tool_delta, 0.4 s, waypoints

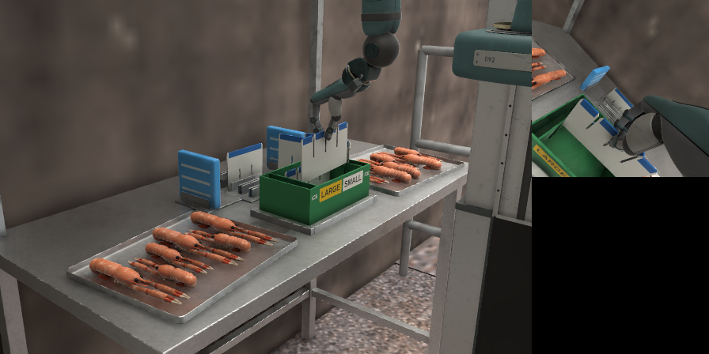R 139 329 1296, -1 100 8, -79 -6 61, 0, tips 14 40 125, 24 55 125, 6 54 125. Base. Camera 522, 0 32 95, 100 0 0

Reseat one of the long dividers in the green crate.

R500500508t501505499i500497499m500496498 B500500500
